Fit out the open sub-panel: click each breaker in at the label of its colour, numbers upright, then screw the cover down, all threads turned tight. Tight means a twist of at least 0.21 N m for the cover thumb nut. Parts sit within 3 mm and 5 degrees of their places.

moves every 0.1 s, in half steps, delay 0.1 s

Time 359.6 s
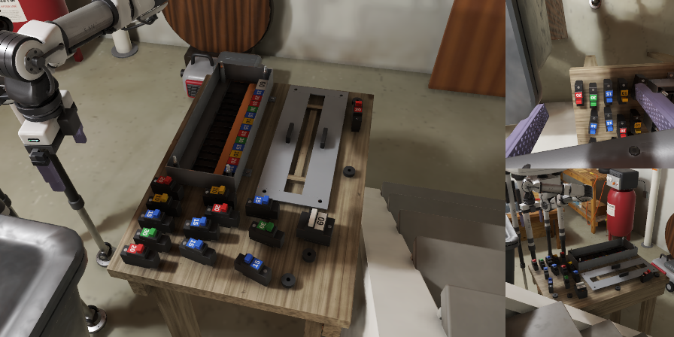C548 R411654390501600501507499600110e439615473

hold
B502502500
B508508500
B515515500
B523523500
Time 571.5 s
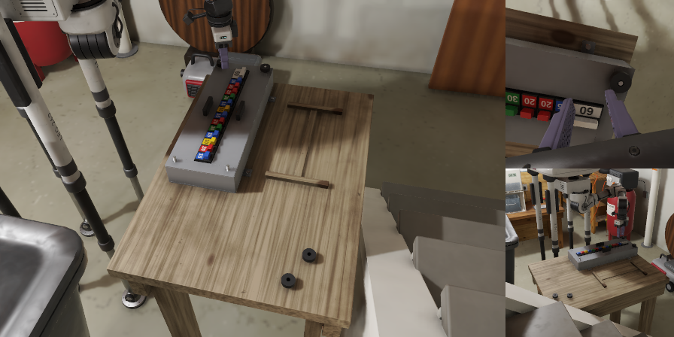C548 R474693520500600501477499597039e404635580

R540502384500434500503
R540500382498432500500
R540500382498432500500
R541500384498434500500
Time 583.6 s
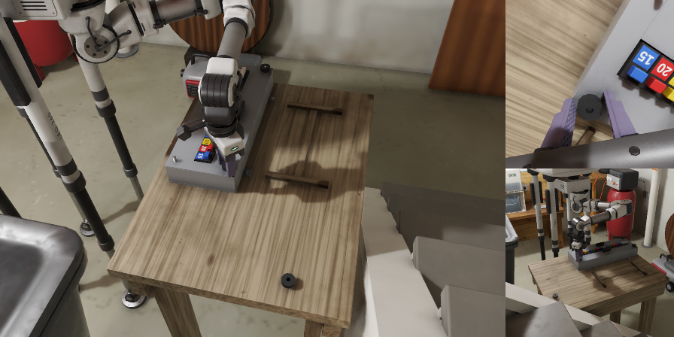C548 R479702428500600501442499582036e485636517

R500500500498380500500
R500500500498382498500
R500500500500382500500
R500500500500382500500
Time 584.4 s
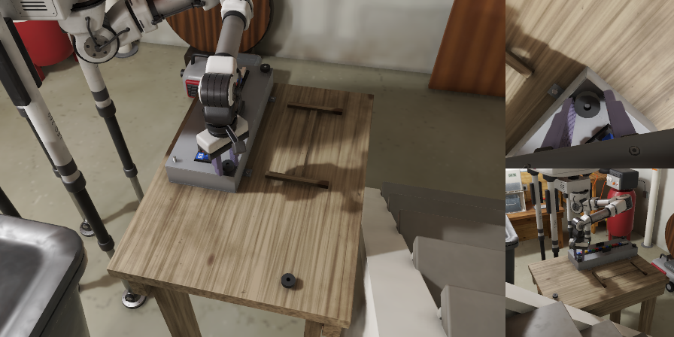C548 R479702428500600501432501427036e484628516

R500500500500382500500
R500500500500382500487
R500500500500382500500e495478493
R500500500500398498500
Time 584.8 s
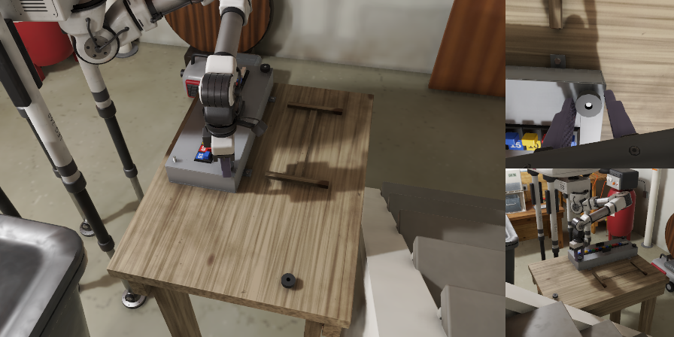C548 R479702428500600501526501403036e482622515

R500500500500480498500
R500500500500570500500
R500500500500612502500
R500500500500620502500
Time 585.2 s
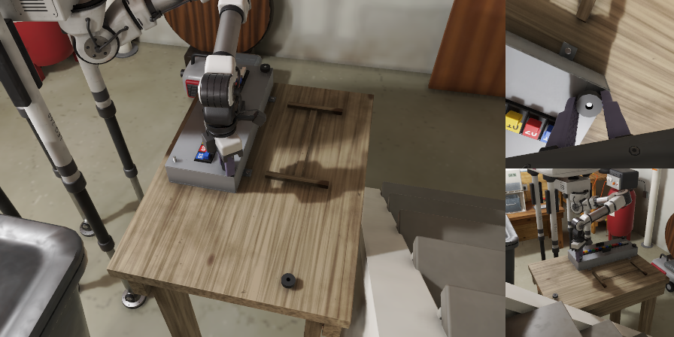C548 R479702428501600501531501405029e482622515

R500500500500620500500
R500500498500620500500
R498500498500620500500
R498500496500620500500e506526499
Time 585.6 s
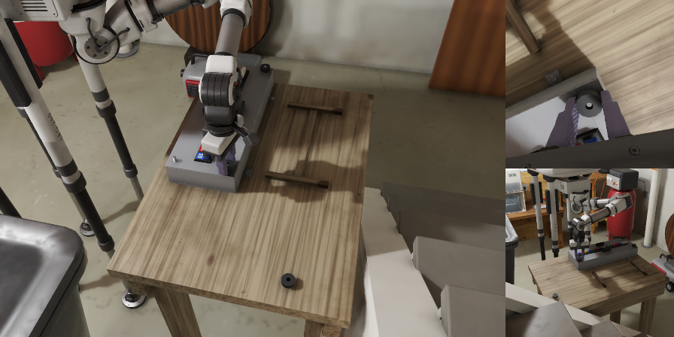C548 R479702428500600501436501423029e483628517

R498500496500620500500
R498500496500620500500
R496500496500620500500
R496500496500622500500
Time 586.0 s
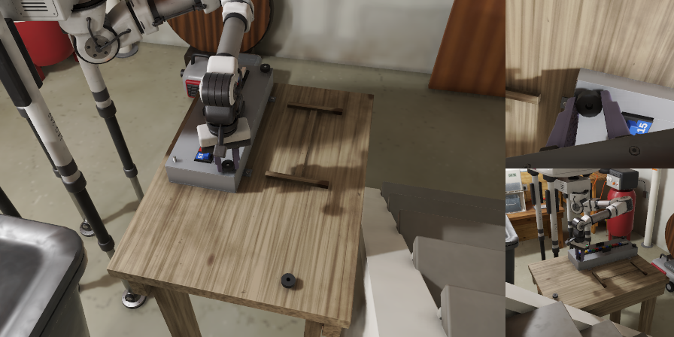C548 R479702429501600501400501501029e484632517

R494500495500622502500
R493500495500620502500
R493500495500620502500
R493500495500620502500
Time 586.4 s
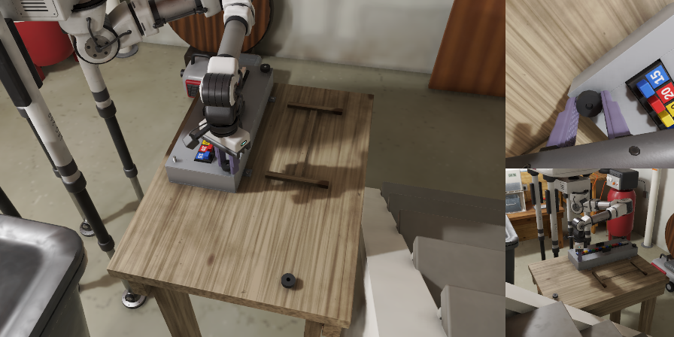C548 R480702429501600501430500572029e485635517

R490500497500620502500
R490500497502622502500
R490500499502622502500
R490500499502620502500
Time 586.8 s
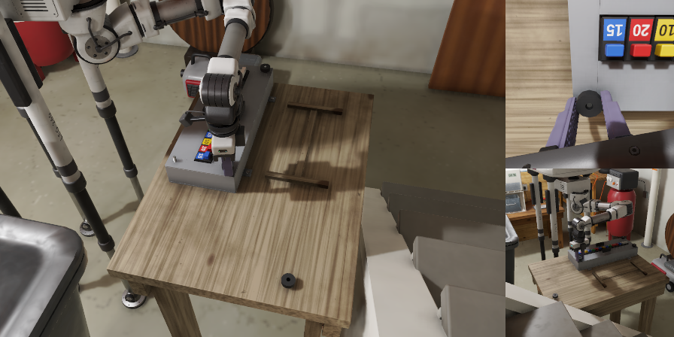C548 R480702428502600500524499597029e485638518

R490500499502620502500e502518496
R492500501502620502510e502520498
R492500501502620502507
R492500501502612502500
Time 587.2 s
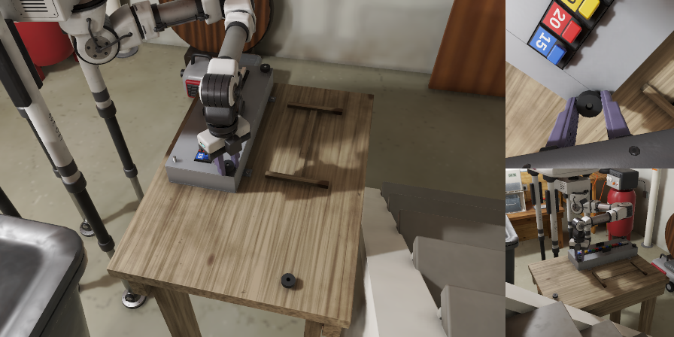C548 R480702428501600500591499542029e485642518

R494500501502572502500
R498500502502526500500
hold
hold
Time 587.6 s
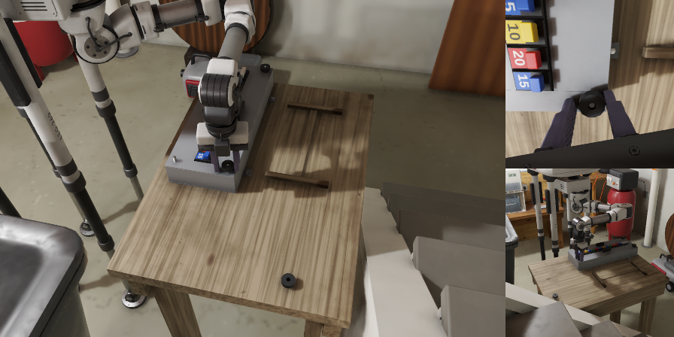C548 R479702428501600501600499500036e485642517

hold
hold
R500500500500450500500
R500500500500400500500
R500500500500382500500
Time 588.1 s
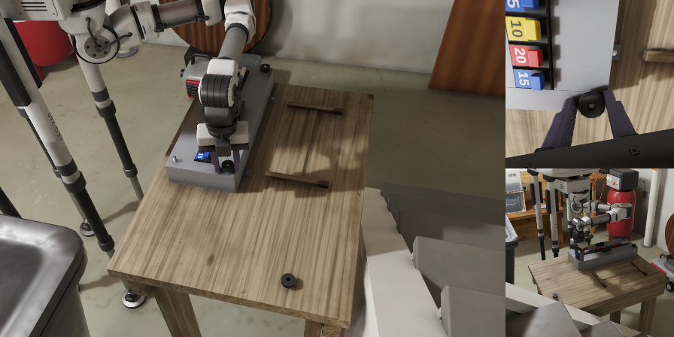C548 R479702428501600501599499514036e485642517

R500500500500382500500
R500500500500380500500
R500500500500380500500e500498502
R500500500500380500500
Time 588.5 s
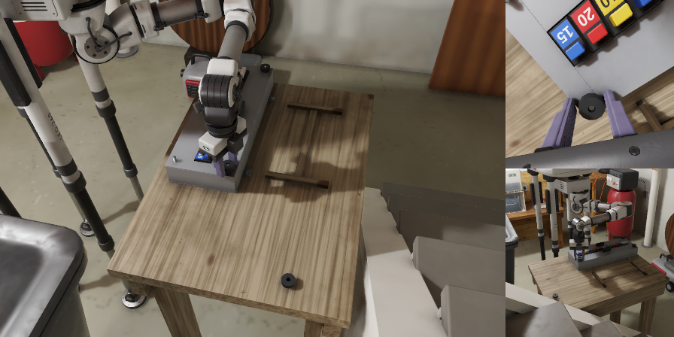C548 R479702428500600501551499586036e485639517

R500500500498380500500
R500500500500380498500
R500500500500380500500
R500500500500382500500
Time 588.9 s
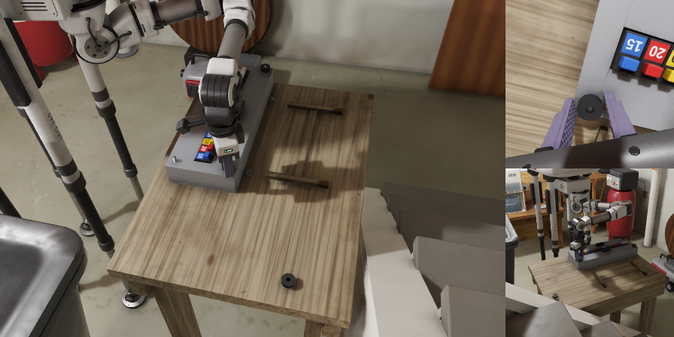C548 R479702428501600501454499589036e485636517

R500500500500382500500
R500500500500380500500
R500500500498380500500
R500500500498380500500
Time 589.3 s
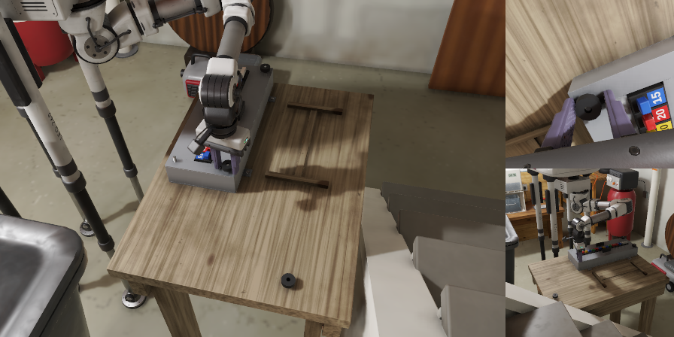C548 R479702428500600501402500519036e484633517

R500500500500380500500e498490498
R500500500500380500500
R500498500500380500500
R500498500500380500500
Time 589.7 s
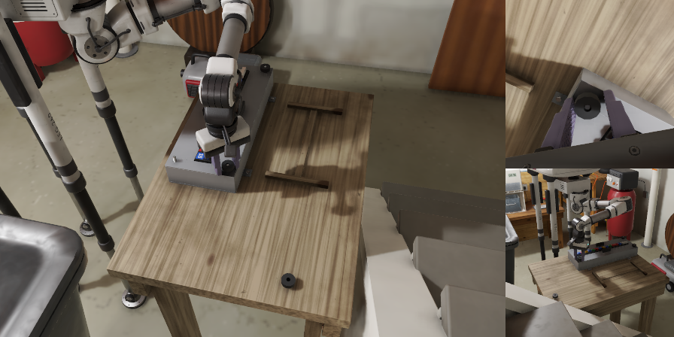C548 R479702428500600500417500444036e484631517

R500500500500382500500
R500500500500382500500
R500500500500380500488
R500500498500380500500
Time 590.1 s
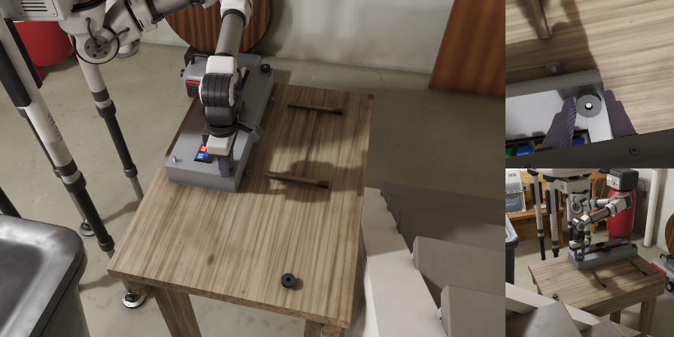C548 R479702428500600501492501400036e483625516

R500500500500396500500e496484496
R500500500500480500500
R500500500500570500500
R500500500500612500500
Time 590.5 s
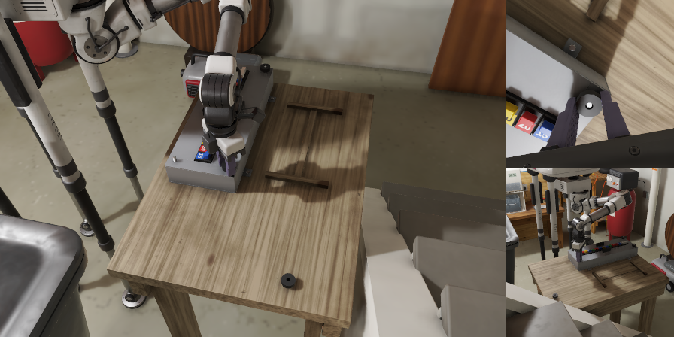C548 R479702428500600501549500413028e482622515

R500500500500620500496
R500500500500620500500
R500500498500620500500
R500500498500620500500
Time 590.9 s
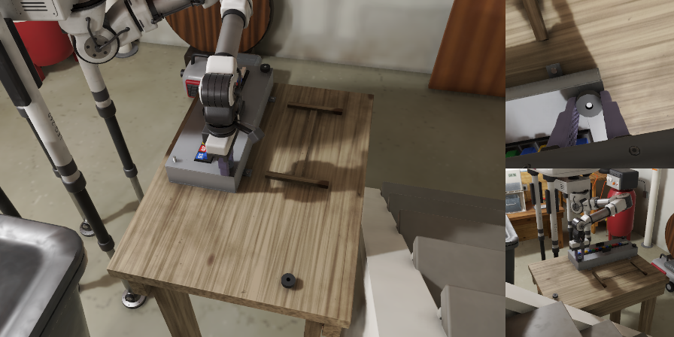C548 R479702428500600501465501406028e483627516

R498500496500620500500
R498500496500620500500
R496500496500620502500
R496500496500620502500
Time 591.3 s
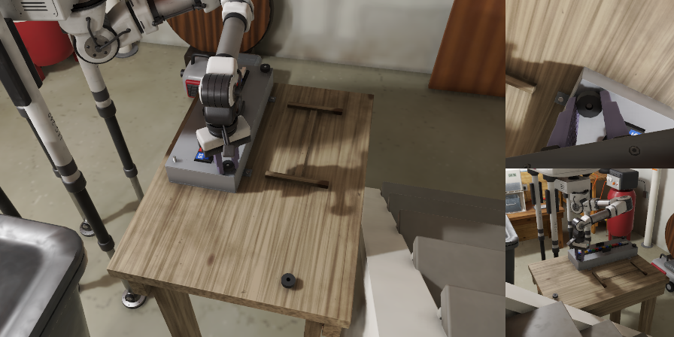C548 R479702429501600501405501469027e484631517

R496500496500620502500
R494500495500620502500
R494500495500620502500e504526500
R493500495500622502500
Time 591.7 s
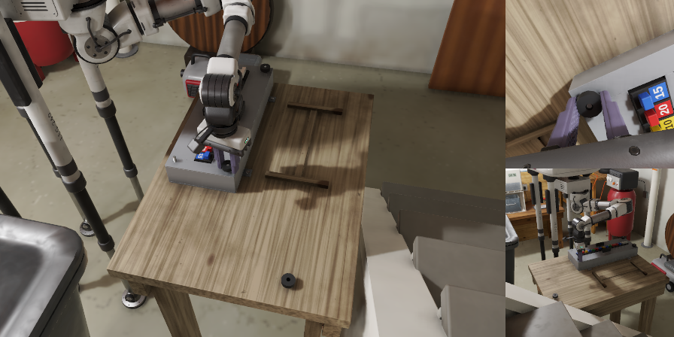C548 R480702428501600501423500564027e485636517

R492500497500622502500
R492502497500620502500
R492502497502620502500
R492502499502620502500
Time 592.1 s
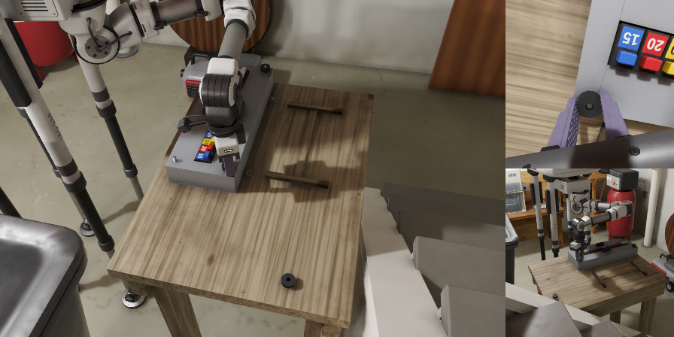C548 R480702428502600500502500600027e485639518

R492502499502620502500
R492502499502620502500
R492502499502620502510
R492502501502620502509
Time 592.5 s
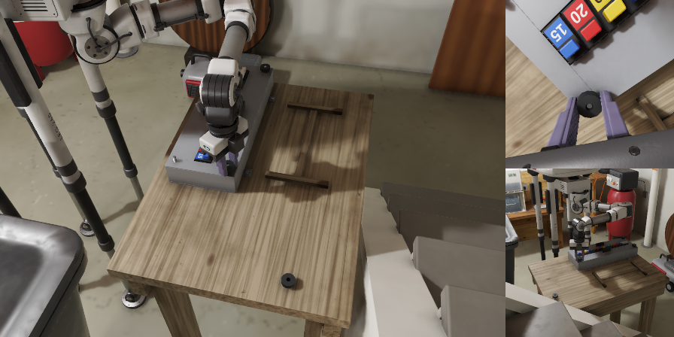C548 R480702428501600500579499561027e485641518

R492502501502612502500
R494502501502572500500
hold
hold
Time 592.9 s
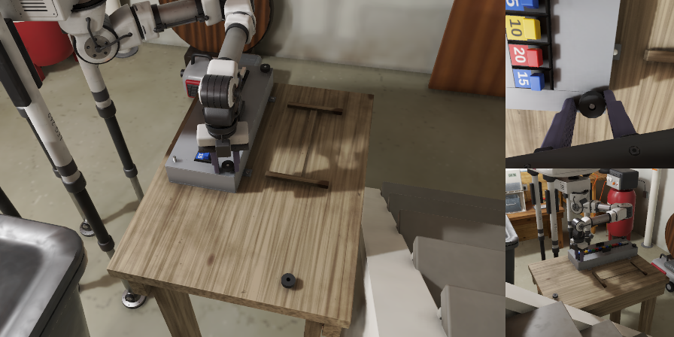C548 R479702428501600500600499502036e485642517

hold
hold
hold
R500498500500450500500
R500498500500400500500e500498500
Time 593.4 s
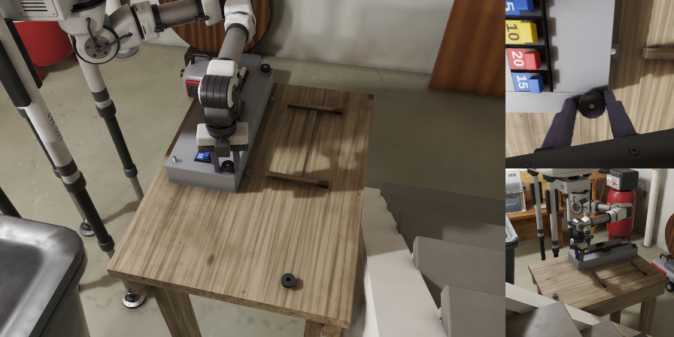C548 R479702428501600501600499505036e485642517

R500500500500382500500
R500502500500382500500
R500500500500382500500
R500500500498380500500
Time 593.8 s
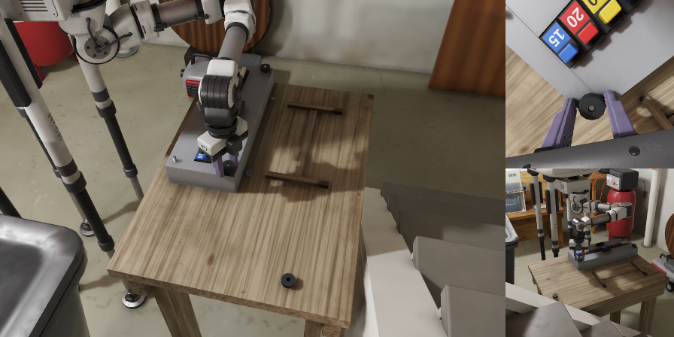C548 R479702428500600501551499586036e485640517

R500500500498380500500
R500500500500380500500
R500500500500380500500e500494500
R500500500500380500500
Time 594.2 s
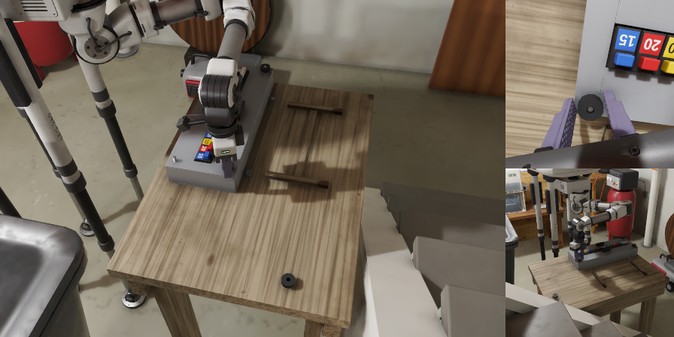C548 R479702428501600501475499597036e485637517

R500500500500380500500
R500500500500382500500
R500500500498382500500
R500500500500380500500
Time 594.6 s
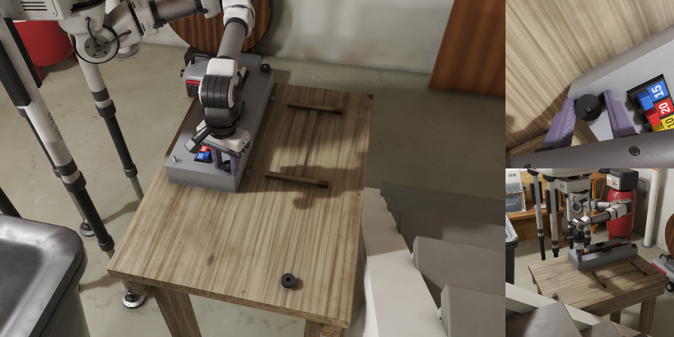C548 R479702428500600501409500541036e485635517

R500500500500380500500
R500500500500380500500
R500500500500380500500
R500498500500380500500
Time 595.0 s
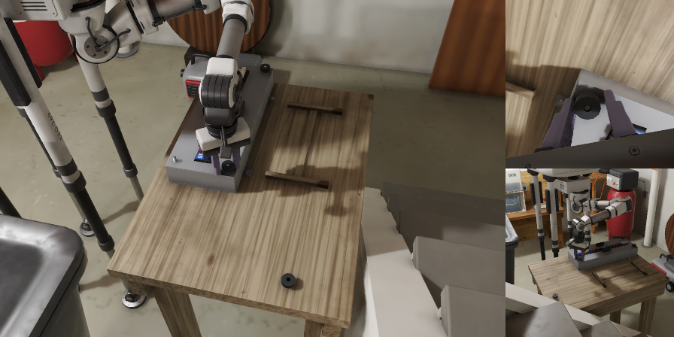C548 R479702428500600501417500444036e484630516

R500498500500380498500e496484496
R500500500500382498500
R500500500498382500500
R500500500498380500487
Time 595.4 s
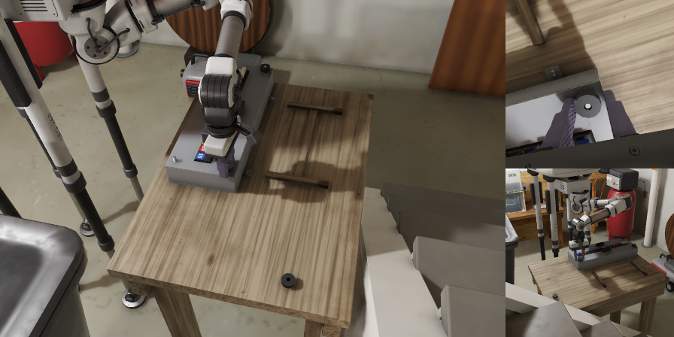C548 R479702428501600501480501402036e483628516

R500500500500380500500
R500500500500398500500
R500500500500480500500
R500500500500568500500
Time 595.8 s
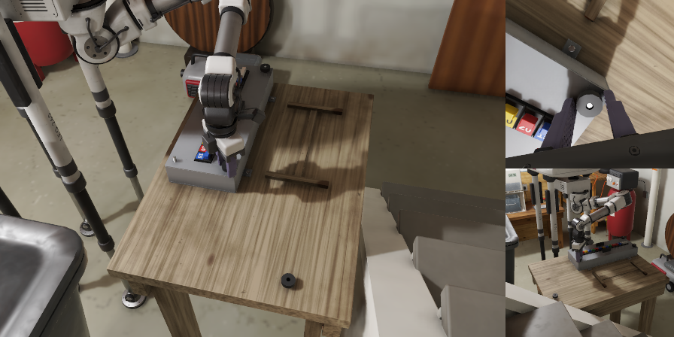C548 R479702428501600500553500415032e482622515

R498500500502612500500
R498500500502620500500e507530505
R498500500500620502500
R498500498500620502500
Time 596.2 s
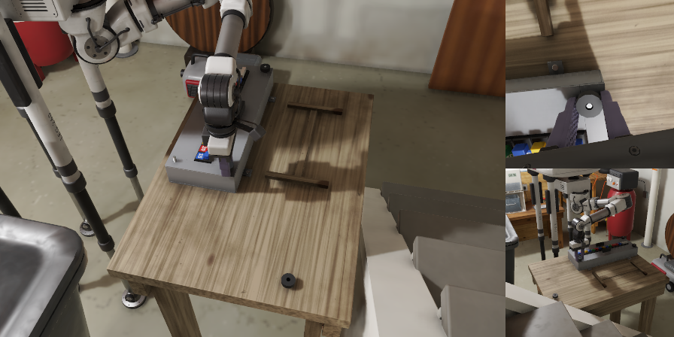C548 R479702428501600501465501406029e483628517

R498500498500620500500
R498500498500620500500
R498500496500620500500
R496500496500620500500
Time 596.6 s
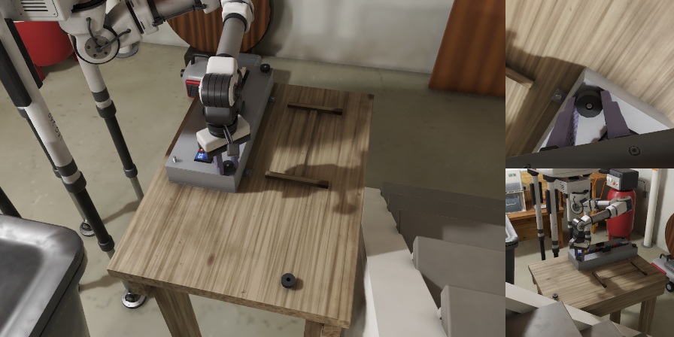C548 R479702429501600500409501458029e484631517

R496500496500620500500
R496500496500620500500
R494500495500620500500
R494500495500620502500
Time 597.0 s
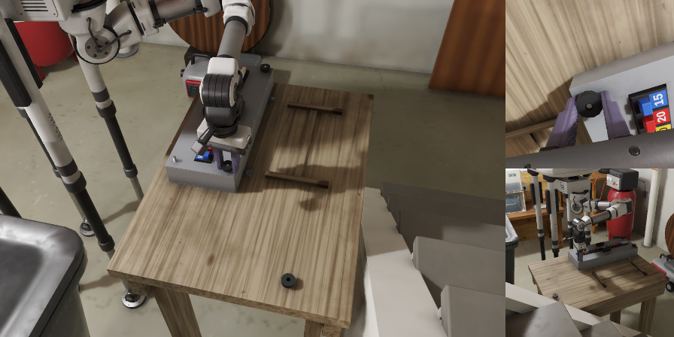C548 R480702429501600501416501555029e485635518

R493500495500622502500
R493500495500622502500
R492500497500620502500
R492500497500620502500
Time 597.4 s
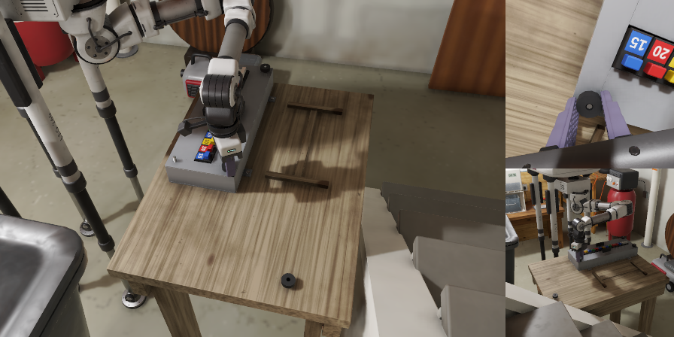C548 R480702428501600501480500598029e485637517

R492500499502620502500
R492500499502620502500
R492500499502620502500
R494500499500620502510
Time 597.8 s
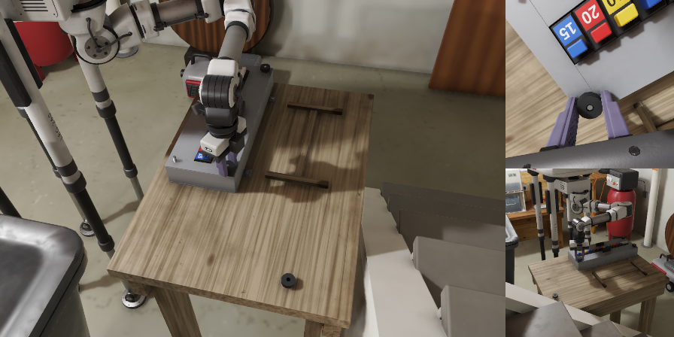C548 R479703428501600501564499577028e485639517

R496500498500620502508e502518500
R496500496500612500500
R496500496500570500500
R498500498500526500500
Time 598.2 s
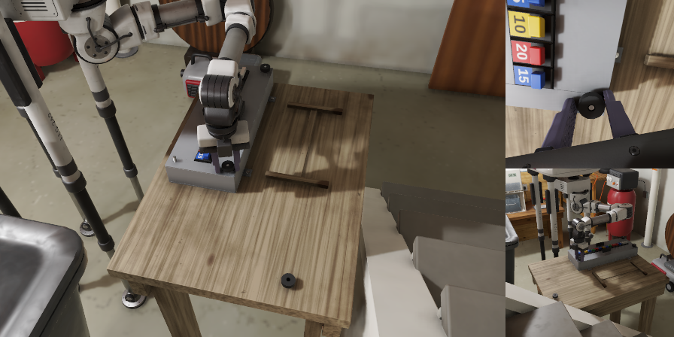C548 R479703428501600501600499504036e485642518

hold
hold
hold
hold
R500502500500450500500
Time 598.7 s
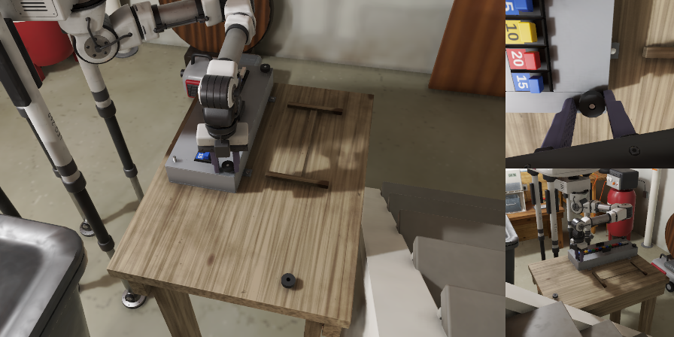C548 R479702428501600501600499500036e485642517

R500500500500400500500
R500500500500382500500
R500500500500382500500
R500500500500380500500
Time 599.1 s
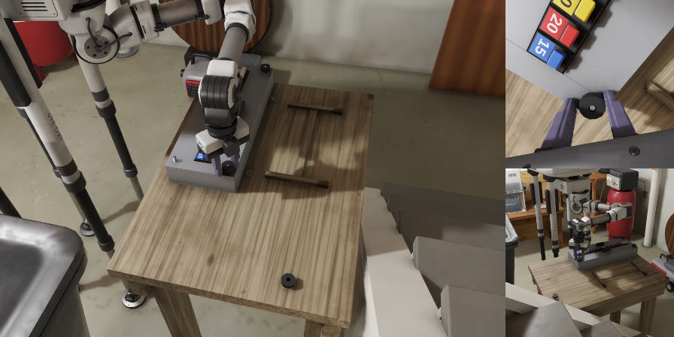C548 R479703428500600501577499564036e485641517

R500500500500380500500e500496504
R500500500500382500500
R500500500500382500500
R500500500500380500500
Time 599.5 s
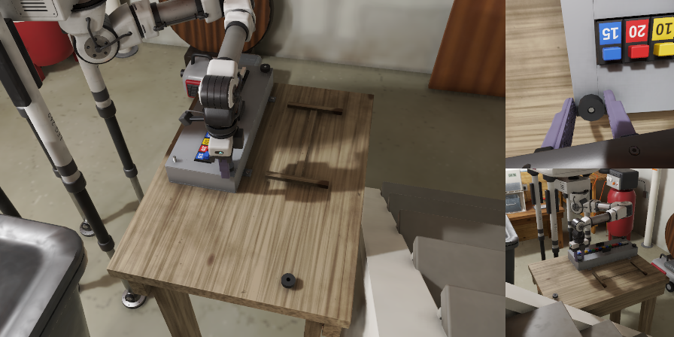C548 R479703428500600501499499600036e485639517

R500500500500380500500
R500500500500380500500
R502500500500382498500e500494502
R502500500500382498500
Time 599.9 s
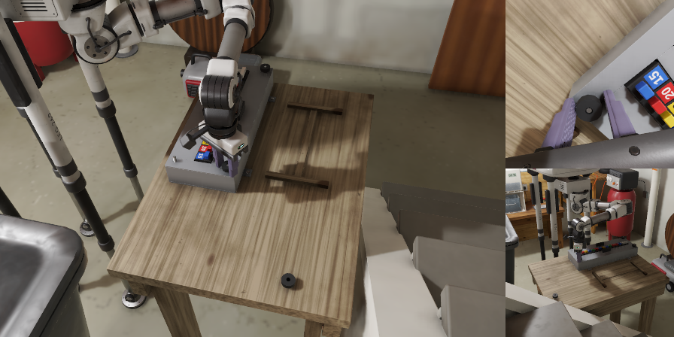C548 R479703428500600501415500552036e485636517

R500500500498380500500
R498500500498380500500
R498500500500382500500
R500500500500382500500
